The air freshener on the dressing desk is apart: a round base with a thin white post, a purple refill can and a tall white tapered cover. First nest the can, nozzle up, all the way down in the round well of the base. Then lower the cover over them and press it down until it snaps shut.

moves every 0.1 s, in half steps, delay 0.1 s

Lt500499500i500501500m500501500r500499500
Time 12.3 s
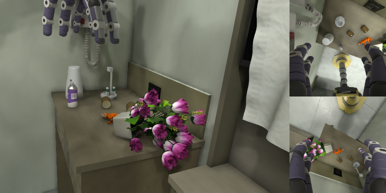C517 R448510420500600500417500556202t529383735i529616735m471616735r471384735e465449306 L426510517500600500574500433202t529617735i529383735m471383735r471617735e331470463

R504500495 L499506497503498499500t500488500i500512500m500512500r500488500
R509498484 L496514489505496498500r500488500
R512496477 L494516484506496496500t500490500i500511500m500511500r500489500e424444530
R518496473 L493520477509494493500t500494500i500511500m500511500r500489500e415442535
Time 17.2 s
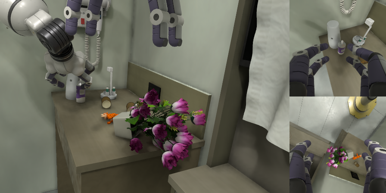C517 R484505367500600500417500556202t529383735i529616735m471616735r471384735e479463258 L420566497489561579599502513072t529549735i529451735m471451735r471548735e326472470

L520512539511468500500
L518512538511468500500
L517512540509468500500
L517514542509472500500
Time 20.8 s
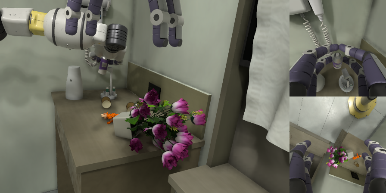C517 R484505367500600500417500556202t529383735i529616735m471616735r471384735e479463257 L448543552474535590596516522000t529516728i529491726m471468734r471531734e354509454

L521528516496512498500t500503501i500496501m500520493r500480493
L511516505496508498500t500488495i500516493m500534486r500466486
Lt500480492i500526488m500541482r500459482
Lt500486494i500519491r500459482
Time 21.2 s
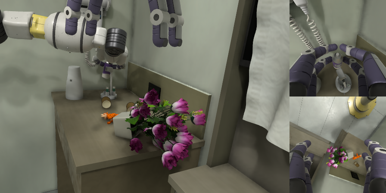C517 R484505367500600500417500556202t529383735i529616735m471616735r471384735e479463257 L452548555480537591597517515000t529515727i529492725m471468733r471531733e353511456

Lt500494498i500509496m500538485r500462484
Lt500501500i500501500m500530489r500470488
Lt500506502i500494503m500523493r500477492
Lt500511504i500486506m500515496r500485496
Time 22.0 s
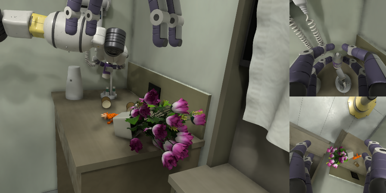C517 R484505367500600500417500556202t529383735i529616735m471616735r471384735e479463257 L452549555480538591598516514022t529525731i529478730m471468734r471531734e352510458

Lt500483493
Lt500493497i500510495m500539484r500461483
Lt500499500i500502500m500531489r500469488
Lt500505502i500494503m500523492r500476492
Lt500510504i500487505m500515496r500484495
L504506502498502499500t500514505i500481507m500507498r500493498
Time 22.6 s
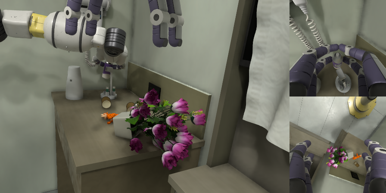C517 R484505367500600500417500556202t529383735i529616735m471616735r471384735e479463257 L452549555480538591598516514000t529515728i529492726m471468733r471531734e352510458

L509520504492506499500t500504501i500495502m500517495r500483494
L512536503484510497500t500488495i500516493m500532488r500468488
L513548501476512496500t500478491i500529486m500542482r500458482
L513546499468512493500t500484493r500459482
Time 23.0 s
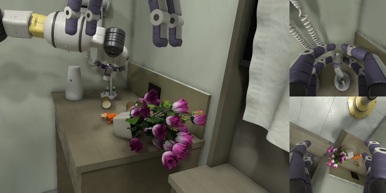C517 R484505367500600500417500556202t529383735i529616735m471616735r471384735e479463257 L453553556484543589598516510011t529521729i529484728m471468734r471531734e351510460

L511536496463510490500t500494497i500510495m500539483r500461483
L505522493464510488500t500500499i500502500m500531488r500469488
L501512494467508490500t500505502i500494503m500523492r500477492
L498508495477506492500t500510504i500487505m500515495r500485495
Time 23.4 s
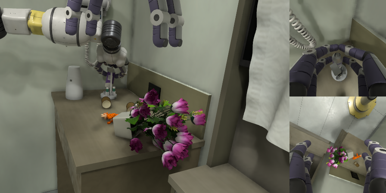C517 R484505367500600500417500556202t529383735i529616735m471616735r471384735e479463257 L456562554494563577599511499000t529514727i529493725m471468734r471531734e346508468

L498514488t500514505i500480507m500507498r500493498
L496520485499502497500t500503501i500495502m500517494r500483494
L495520487508500497500t500487495i500517493m500533487r500467487
L494516489512500497500t500478491i500530486m500542482r500458482
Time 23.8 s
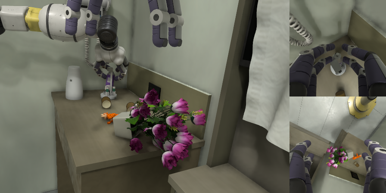C517 R484505367500600500417500556202t529383735i529616735m471616735r471384735e479463257 L456566551498570571600507495023t529526731i529477731m471467734r471531734e341506473

L494512484515500496500i500522489
L493506482516500494500t500494497i500510495m500539483r500461483
L494506480518500495500t500499500i500502499m500531488r500469488
L495504482517498496500t500505502i500494503m500524492r500477492
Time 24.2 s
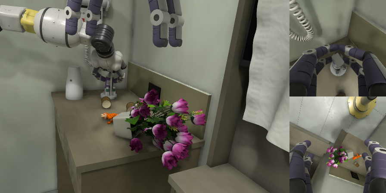C517 R484505367500600500417500556202t529383735i529616735m471616735r471384735e479463257 L455568549501563578600504496000t529513727i529493724m471468733r471530734e336504478

L496506485512498497500t500510504i500487505m500516495r500485495
L496504489508500497500t500514505i500481507m500507498r500493498
Lt500504502i500495502m500517495r500483495
Lt500488495i500516493m500532488r500468487
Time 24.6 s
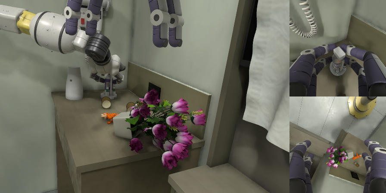C517 R484505367500600500417500556202t529383735i529616735m471616735r471384735e479463257 L454568546504552585600500496018t529524731i529480730m471468734r471532734e335502479

L501502498499498502500t500479491i500530486m500541482r500458482
Li500522489m500541482
Lt500494497i500509496m500538484r500461483
Lt500499500i500501500m500531488r500469488
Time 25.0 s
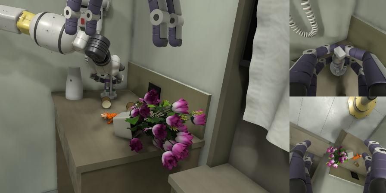C517 R484505367500600500417500556202t529383735i529616735m471616735r471384735e479463257 L454569545503552585600501496000t529514727i529493724m471468733r471531734e336502478

Lt500505502i500494503m500523492r500477492
Lt500510503i500487505m500515495r500485495
Lt500514505i500481507m500507498r500493498
Lt500508503i500488504m500510497r500490497
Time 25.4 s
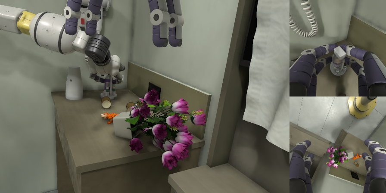C517 R484505367500600500417500556202t529383735i529616735m471616735r471384735e479463257 L454569545503552585600501496006t529519729i529487727m471468734r471531734e336502478

Lt500492497i500510496m500526491r500474491
Lt500478491i500530486m500541483r500459482
Lt500480492i500528487m500542482r500459482
Lt500490496i500515493m500541482r500459482
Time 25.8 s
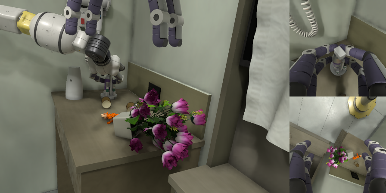C517 R484505367500600500417500556202t529383735i529616735m471616735r471384735e479463257 L454569545503552585600501496000t529514727i529493724m471468733r471531733e336502478

Lt500497499i500505498m500534486r500466486
Lt500503501i500498501m500526490r500473490
Lt500506502i500493503m500521493r500478493
Lt500515504i500483506m500510496r500489496
Lt500533507i500462509m500487501r500514501
Lt500544505i500450507m500469501r500533501
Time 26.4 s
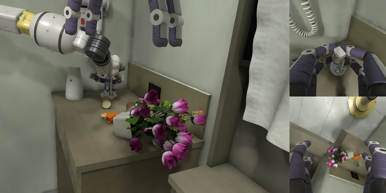C517 R484505367500600500417500556202t529383735i529616735m471616735r471384735e479463257 L454569545503552585600501496011t529522729i529485728m471468734r471531734e336502478

Lt500535502i500459503m500465501r500536501
Lt500517500m500478500r500523500
Lr500508500
Li500498500
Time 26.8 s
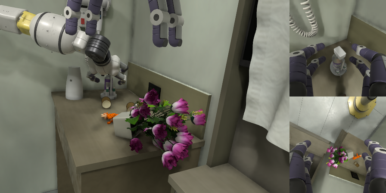C517 R484505367500600500417500556202t529383735i529616735m471616735r471384735e479463257 L454569545503552585600501496106t529567735i529435735m471435735r471565735e336503478

hold
Le497512507
Le498530514
Le496540518
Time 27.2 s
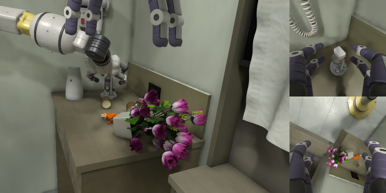C517 R484505367500600500417500556202t529383735i529616735m471616735r471384735e479463257 L454569545503552585600501496109t529567735i529433735m471433734r471567735e336503479

Le496544518
L502500501e495542515
L500498496e497534512
L498490484e500516504
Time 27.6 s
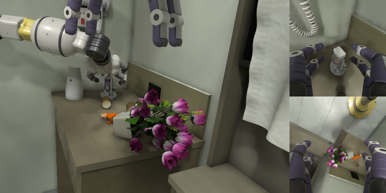C517 R484505367500600500417500556202t529383735i529616735m471616735r471384735e479463257 L454569545503553585600501496109t529567735i529433735m471433734r471567735e335512482

L499480467501496498500
L500468454499488497500
L501460448495478496500
L496458448491470496500
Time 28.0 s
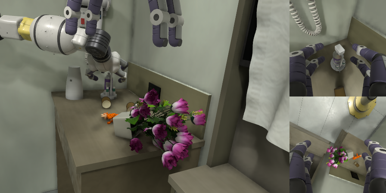C517 R484505367500600500417500556202t529383735i529616735m471616735r471384735e479463257 L453564538499554584600499501109t529567735i529433735m471433734r471567735e336512481

L491458450491466496500
L484460456491466496500
L478462460491466496500
L470466469491466496500
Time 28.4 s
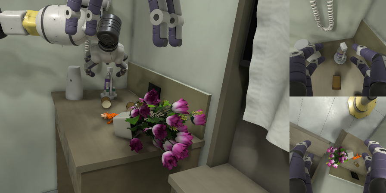C517 R484505367500600500417500556202t529383735i529616735m471616735r471384735e479463258 L450555528482561578597496526109t529567735i529433735m471433734r471567735e346510467

L462474472491466496500
L454480480491466496500
L447488486490466498500
L442494492491468500500e505474478
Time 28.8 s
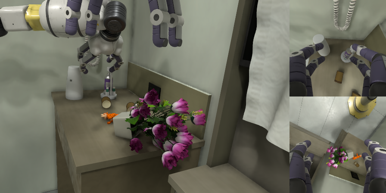C517 R484505367500600500417500556202t529383735i529616735m471616735r471384735e479463257 L442550522468567567588495546109t529567735i529433735m471433734r471567735e352508457

L441502496491470500500e494456489
L434502502490468498500e484450502
L434508506488470497500e477456512
L448510508490478498500e480470515
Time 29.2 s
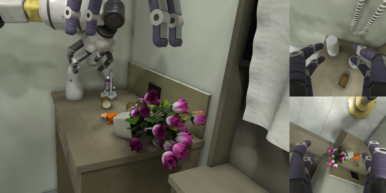C517 R484505367500600500417500556202t529383735i529616735m471616735r471384735e479463257 L427551521454571553574498567109t529567735i529433735m471433734r471567735e350500457

L465506506492484499500e486484511
L483502504e494496504
L495502502
L498502499498498499500
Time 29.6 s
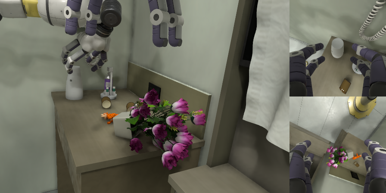C517 R484505367500600500417500556202t529383735i529616735m471616735r471384735e479463257 L420552522450574546567500574109t529567735i529433735m471433734r471567735e347495459

hold
hold
hold
L492514508
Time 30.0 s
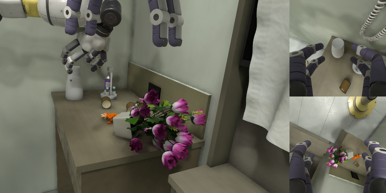C517 R484505367500600500417500556202t529383735i529616735m471616735r471384735e479463257 L420552521450574545567500574109t529567735i529433735m471433734r471567735e347495460

L484526517
L474540526
L470546528
L468544528
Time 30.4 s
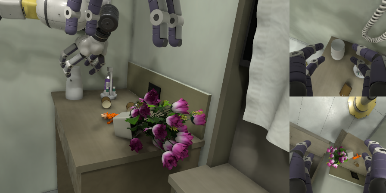C517 R484505367500600500417500556202t529383735i529616735m471616735r471384735e479463257 L416558525450574546567499574109t529567735i529433735m471433734r471567735e343495465

L473536523t500494500i500506500m500506500r500494500
L479528517t500488500i500512500m500512500r500488500
L485524513t500488500i500512500m500512500r500488500
L492514508t500488500i500512500m500512500r500488500
